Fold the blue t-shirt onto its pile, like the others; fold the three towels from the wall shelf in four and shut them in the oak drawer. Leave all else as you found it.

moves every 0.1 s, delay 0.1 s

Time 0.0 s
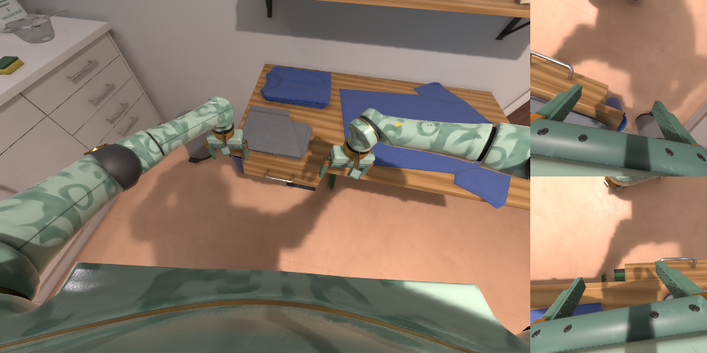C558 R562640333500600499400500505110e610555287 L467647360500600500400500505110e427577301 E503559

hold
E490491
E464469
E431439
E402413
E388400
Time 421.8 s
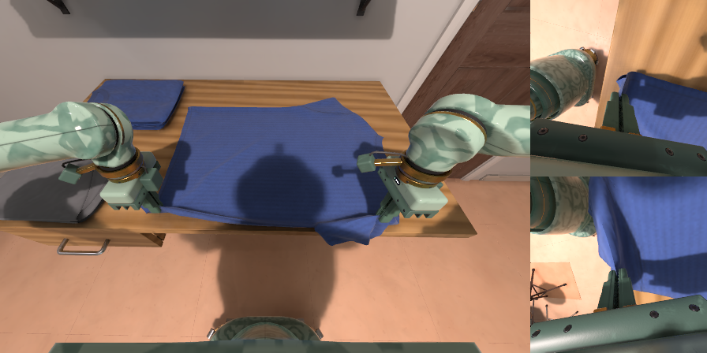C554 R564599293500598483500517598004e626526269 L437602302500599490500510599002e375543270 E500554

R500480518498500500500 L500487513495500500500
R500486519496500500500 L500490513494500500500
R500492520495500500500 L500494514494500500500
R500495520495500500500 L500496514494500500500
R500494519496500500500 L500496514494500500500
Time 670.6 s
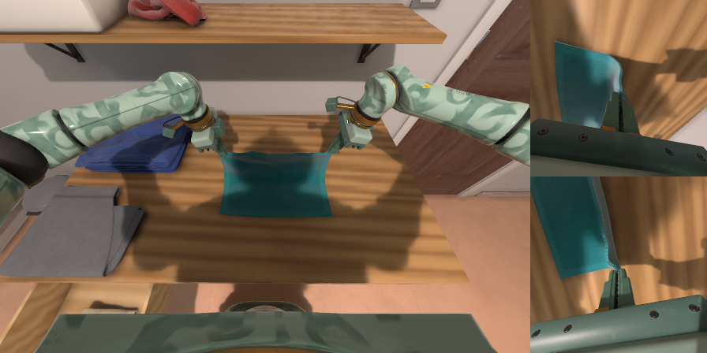C554 R551610349476596512500488599002e610548289 L469610349523597512497488599002e402555296 E500554

R500513473506500504500 L499513475511499501500
R500513474506500504500 L499514476511499500500
R500514475506501503500 L499514477511499500500
R500516477506501503500 L499515479510499500500
R500519480505500503500 L500518481508499501500
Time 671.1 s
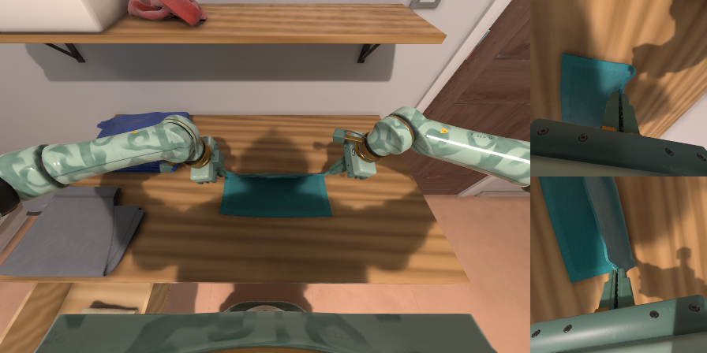C554 R551618336470592524503475597002e621554277 L468618336522592533495468594002e392562287 E500554

R500520481504500503500 L500520481508499501500
R499520481504500503500 L499520482508499501500
R499519481504500503500 L499519481508499500500
R500519481505501503500 L499520481508499500500
R500520481505501503500 L499520482508499501500
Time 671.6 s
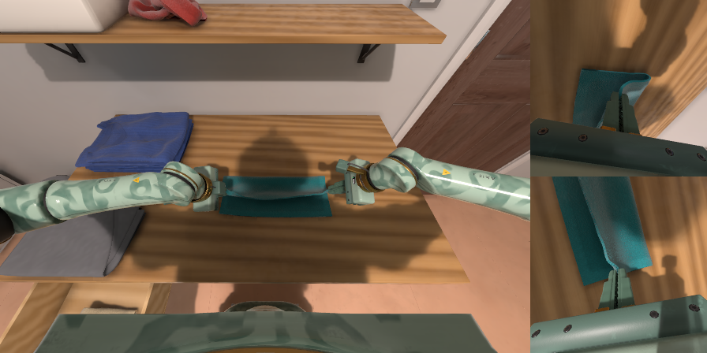C554 R551629325464588532505468595002e626559267 L468629326520586546494454589002e389570280 E500554

R500518482504500502500 L499518483507499501500
R499511489 L500510489505499501500
R499503496501500501500 L500503496
R500500500 L500501500500500500500
hold
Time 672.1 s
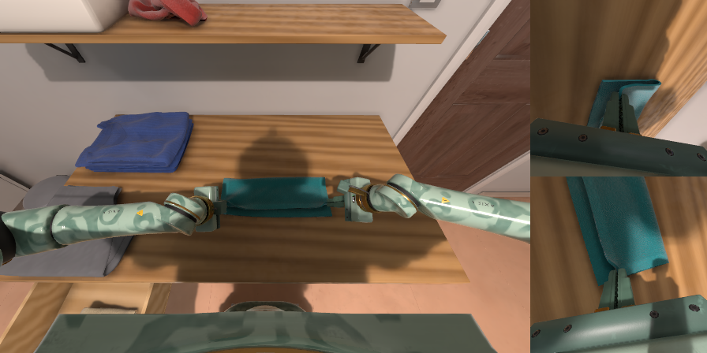C554 R550635319462585536506463593002e628563262 L468635321519582554493446584002e388577274 E500554

hold
hold
R500506490 L499505493
R500511482500500500520 L499510488500500500519
R500508484 L500507488
R500502489500500499517 L500502490500500500503
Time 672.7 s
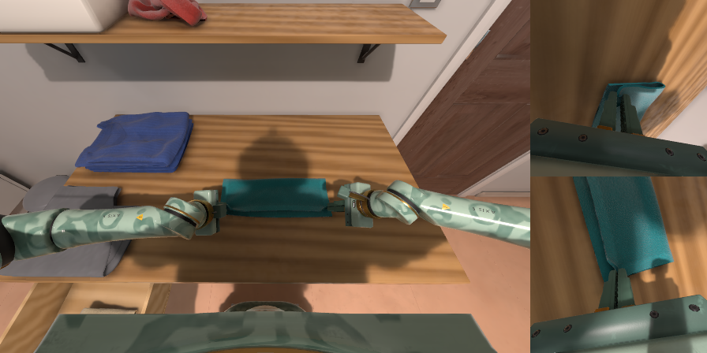C554 R550637315462585536506464593007e628563260 L467637318519582553493447584021e388578272 E500554

R501500487 L500499488
R502498484500500500505e505493494 L499497484500500500505
R502489488498500499500e505490498 L498488486497500500500
R502481495495499498504 L497479492495500501504
R502478498493499497500 L496475496494500501500
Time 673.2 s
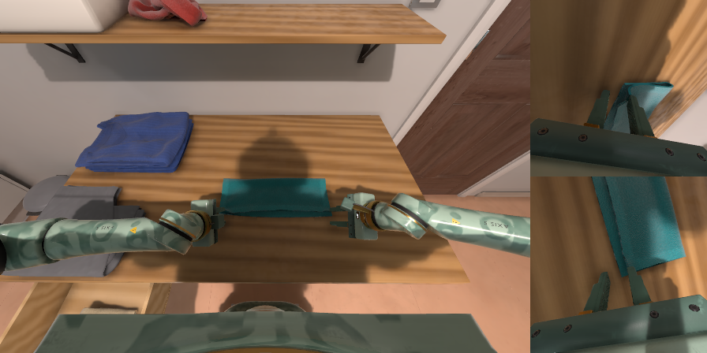C554 R551636309463586535506464593029e630561257 L467636312519583552493448585029e386579270 E500554

R502478499492500497500 L495476496493501501500
R501485502492506499500 L493481497495505502500
R500493507492512500500 L490487498497509503503
R499498509492515501500 L489490499498510504500
R499498509492515501503 L489491499498510504500
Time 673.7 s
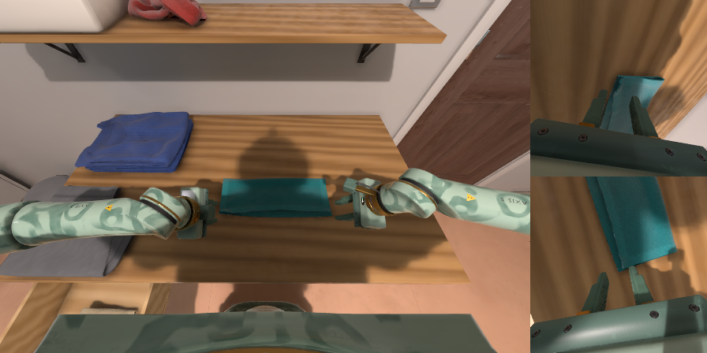C554 R552627310468591525513478597033e630557261 L463625309519588543501456590036e382570272 E500554

R500498508491515501500 L489491498498510504500
R500497508491515501500 L489490498498510504503
R500497508492515501500 L489490498498510505500
R500498508492515500500 L488491498498510505500
R500498508492515500500 L489491498498510504500
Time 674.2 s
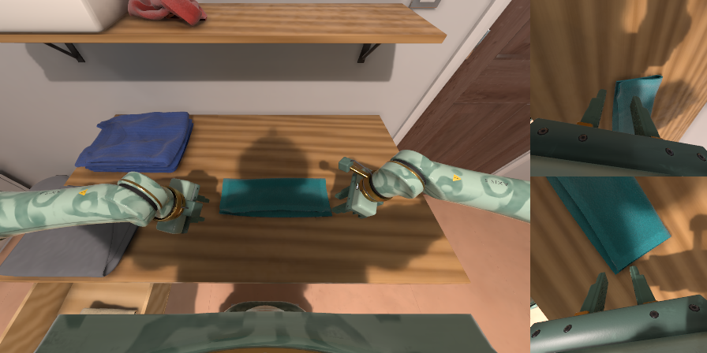C554 R552626314472594519540494591036e627559266 L457620309519592536522461589039e378563270 E500554

R500497509492515501504 L488490499498510504503
R500497508491515501500 L489490498498510504500
R500497508491515501500 L489491498498510504500
R499497508492515501500 L488491498497510504500
R499498508492515500500 L488491499498510504503
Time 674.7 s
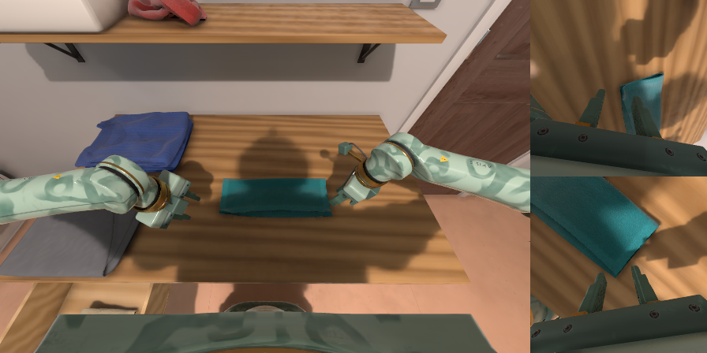C554 R552625319475596510564508576040e623560271 L451615308518594529542466584042e374556268 E500554

R499500507494515499500 L489493500499511504500
R500503506495515499500 L490496501499512504500
R500504506496514499500 L491496502500513504500
R500504506496514499500 L491497501500513504500
R499504506496515499500 L491497501500512504500
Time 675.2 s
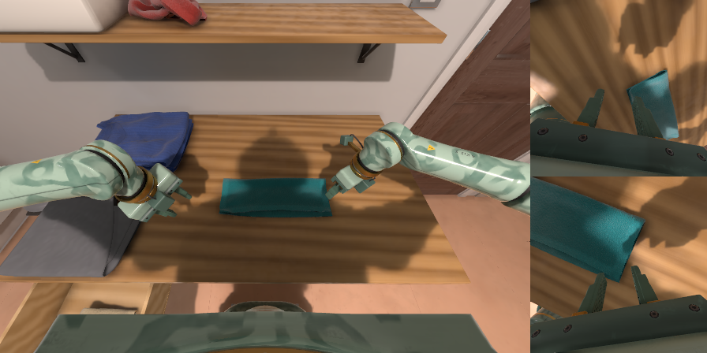C554 R552626323479598505583515553040e619562275 L445611308516596523562472574045e371552265 E500554

R499504506496515499500 L490497501500512504503
R499503506496515499500 L490497501500513504500e497491497
R499503506496515499500 L490497502500513504500e497492497
R499504506496514498500 L491496502500512503500
R499504505496514498500 L491497501500512503500
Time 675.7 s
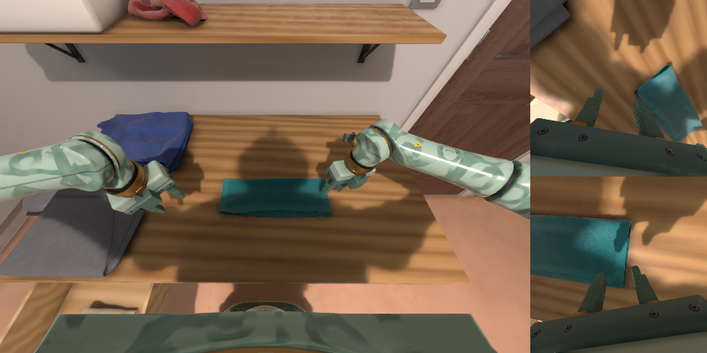C554 R551628327482598503595517526040e616565279 L440610309514597519580478556048e370549264 E500554

R499503505496515499500 L490497501501513504500
R499503505496514499500 L491497501500512504500
R500502503497509499500 L495498501500507502500
R500501501499503500500
L500499500
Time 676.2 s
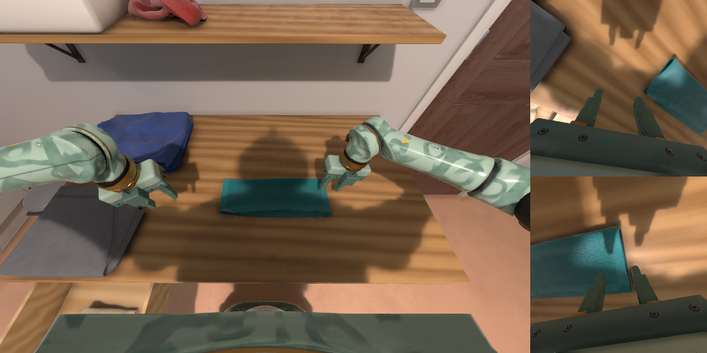C554 R551630329485599499599515501040e612566281 L436609310512598516590483539048e369548262 E500554

hold
hold
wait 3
R501500500
hold
hold
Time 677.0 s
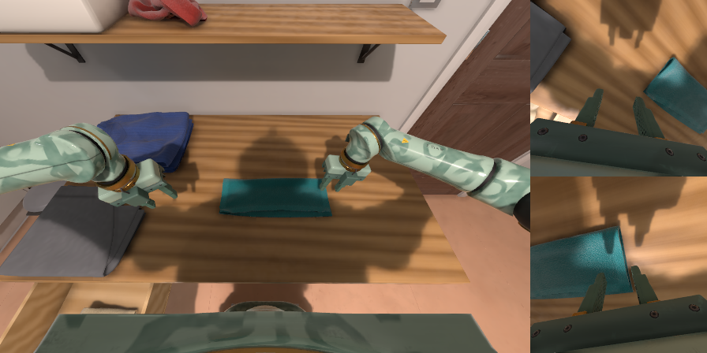C554 R551630330484599500599516501040e612567281 L436609310512598517590483539048e369548262 E500554

hold
R499508500
R499517501
R499520502
R499519501
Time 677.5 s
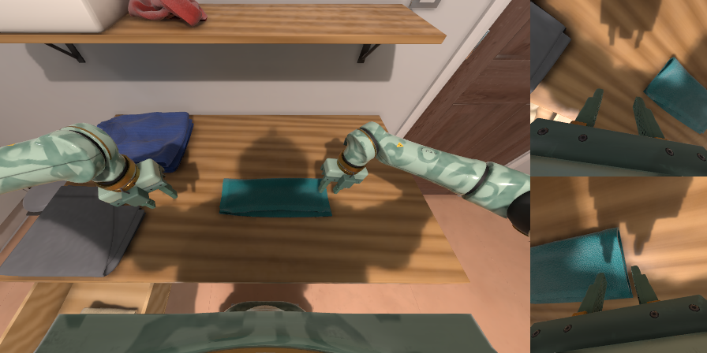C554 R551635330484599499599516501040e611568281 L436609310512598517590483539048e369548262 E500554

R499518500
R500515500
R500509500
hold
L500500500
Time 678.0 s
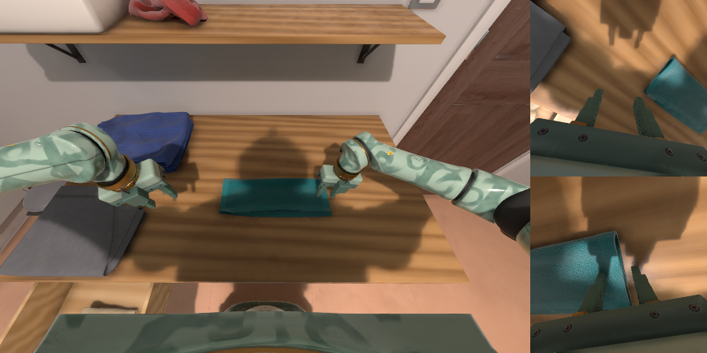C554 R550642331485599500599515501040e609572281 L436609310512598517590483539048e369548262 E500554

hold
R500504500500500500494
R499504500
R496503500500500501493
R495503500
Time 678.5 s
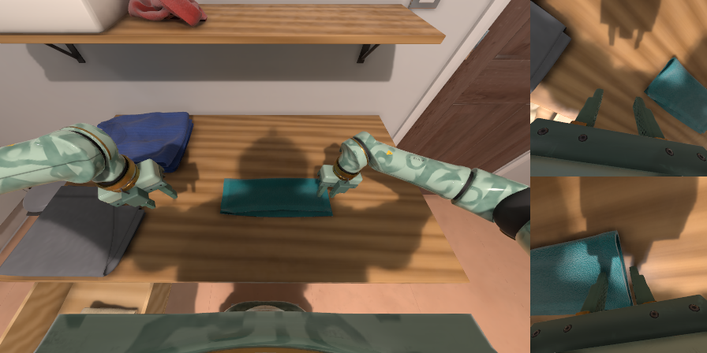C554 R550642331485599499599515501028e609572281 L436609310512598517590483539048e369548262 E500554

R495502499500500501490
R494502499500499501490
R496502499500500500493
R496502499
R496502499500500500491
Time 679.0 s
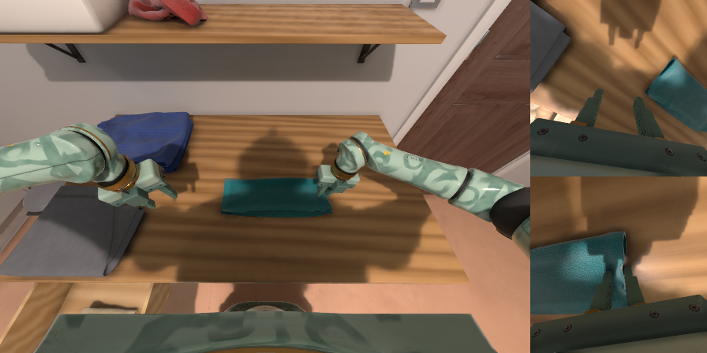C554 R548642331484599500599516501019e608572282 L436609310512598517590483539048e369548262 E500554

R496501499
R496501499
R497502499500500500494
R497502499500500500495
hold
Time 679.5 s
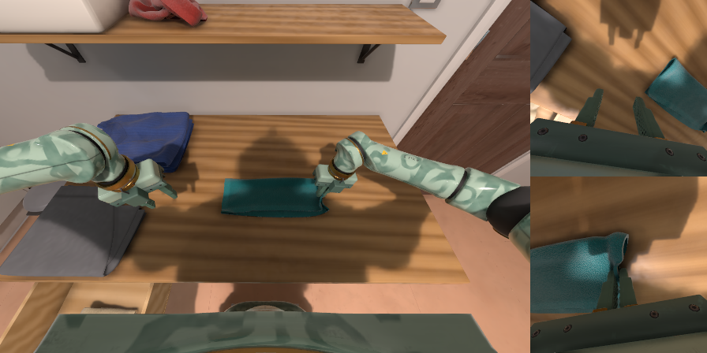C554 R546641331484599500599516501005e607573282 L436609310512598517590483539048e369548262 E500554

hold
hold
R499503499500500500490
hold
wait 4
R497495499499500498500
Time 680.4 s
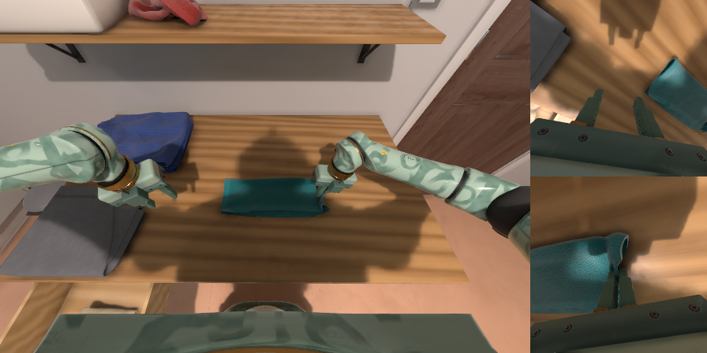C554 R546641331484599500599516501005e607573282 L436609310512598517590483539048e369548262 E500554

R495487499500500496500
R493482499500500496500
R494482499500500497500
R497489500500500498500
hold
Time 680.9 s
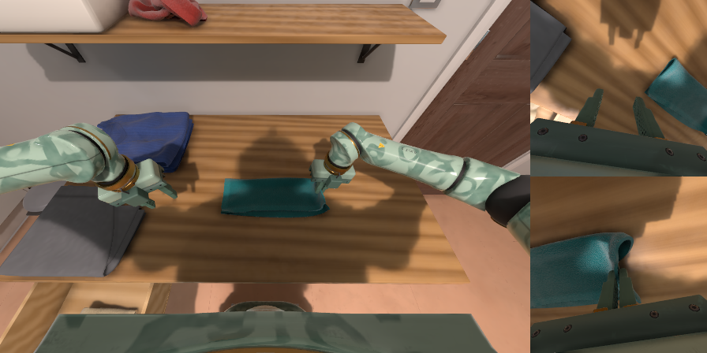C554 R544634330490599500599510501005e606569286 L436608310512598517590483539048e369547262 E500554

R500499500
hold
hold
R490492500500500498500 L497500500500502501500
R480484500500500497500 L494500500500504501500
R475480499500500496500 L492500500501504501500
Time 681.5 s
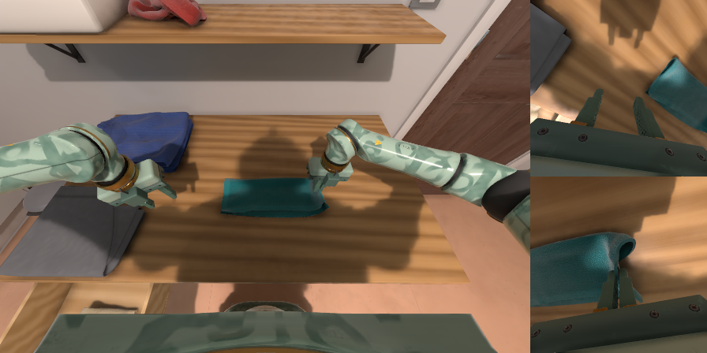C554 R540632330492600500600508501005e604568287 L435609310511598516591484537048e368547261 E500554

R475480499500500496500 L492500500501504501500
R476481499500500497500 L492499500501505500500
R476481499500500497500 L492500501500505500500
R473483499500500497500 L491500501499504501500
R471485500499500497500 L491500500499504502500
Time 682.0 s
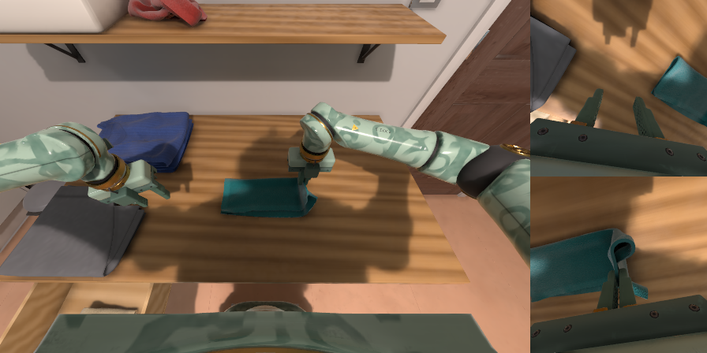C554 R527621330498600500600502501005e594563296 L430609310512598516594484529048e367546258 E500554

R471485500500500498500 L491500500499504502500
R470485500500500498500 L491500501499504502500
R470486500500500498500 L491499501499504502500
R470488500500500498500 L490500500499504502500
R471497500501500497500 L490500500498504502500
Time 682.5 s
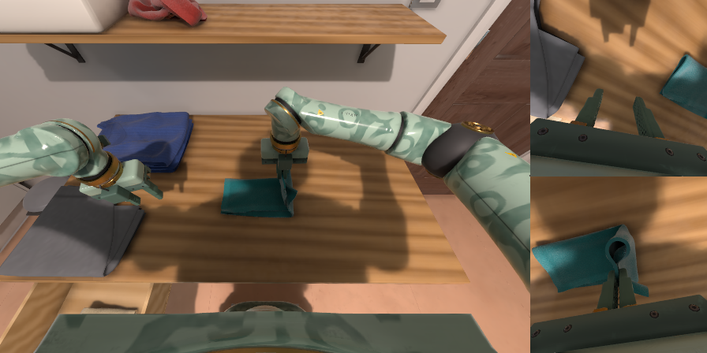C554 R511614330503600500600497501005e579558303 L425609311509599513597488522048e366546256 E500554

R471508500501500497500 L491500501498504502500
R471513500500500497500 L491500501499505501500
R471514499500500497500e465498502 L490499501499505501500
R471514499500500497500e465497500 L490499500499504502500
R472513500501500498500 L491500500499504502500
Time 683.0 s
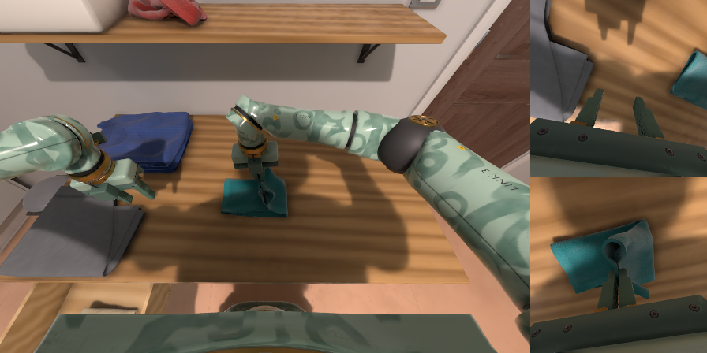C554 R495619330509600500600491501004e560557306 L420609311507599509599492514048e366545255 E500554

R473516500501500499500 L494500501499504501500
R475518500500500499500 L496499501500504501500
R476519500500500499500 L496499500500505501500
R477520500 L496500500500505500500
R477520499501500499500 L496500500500504500500
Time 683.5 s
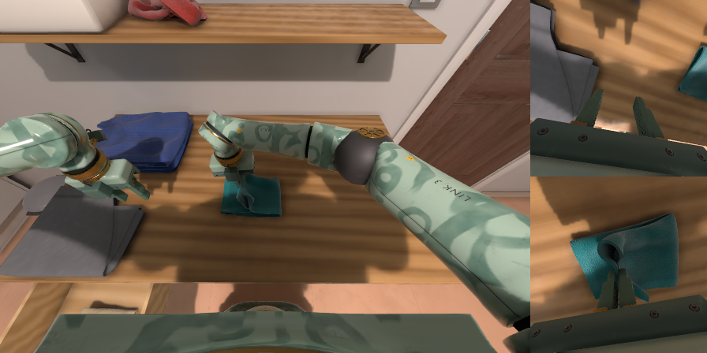C554 R481629331511599499599489501004e541560302 L417609312506600508600494505048e366545254 E500554

R478518499 L497499500500504500500
R486511499 L498499500
hold
hold
hold
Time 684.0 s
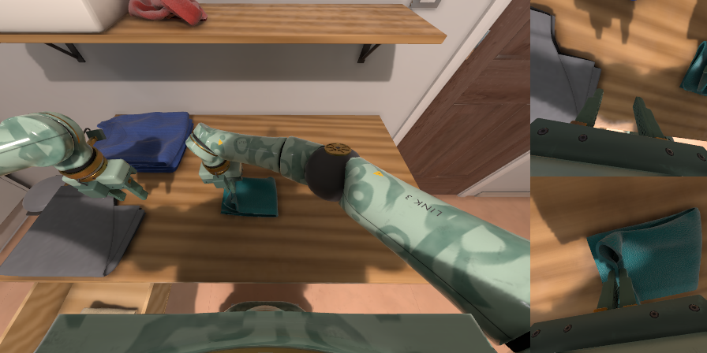C554 R473635331512599500599488501004e528563297 L415609312506600508600494501048e365544253 E500554

hold
hold
L501500499
hold
L500500499
